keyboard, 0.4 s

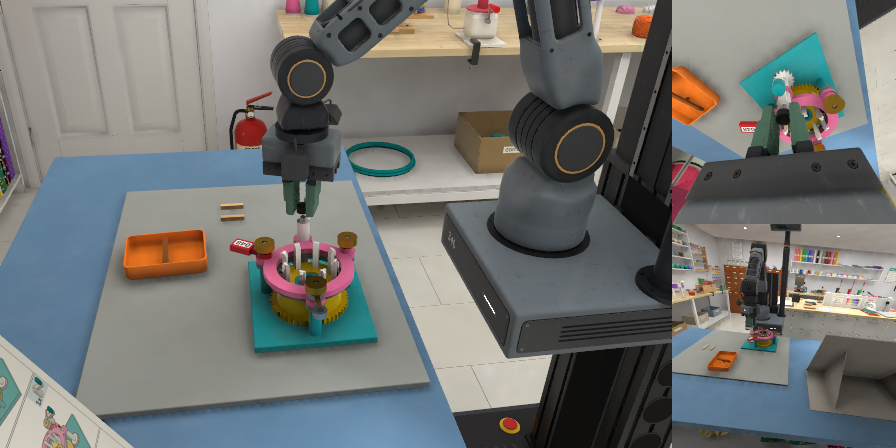R -35 434 776, 1 100 1, 98 -1 -19, 16. Base. Camera 573, 1 52 86, 100 -3 0

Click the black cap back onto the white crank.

> f2 x16
